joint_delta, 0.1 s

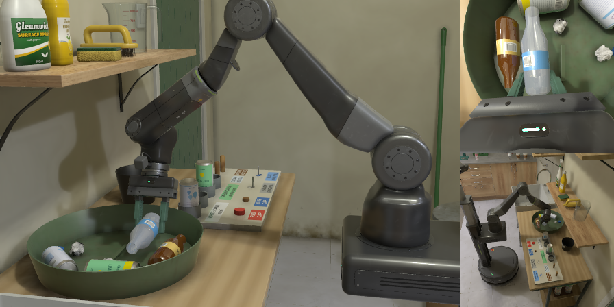R joints 1 54 72 28 57 -109, 621 25 66, 0 40 -92, 100 4 1, 48. Torso joints 458. Base. Camera 189 1131 538, 20 -95 -24, -98 -21 -1

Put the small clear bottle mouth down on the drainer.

R509442519443502524498 B500500500
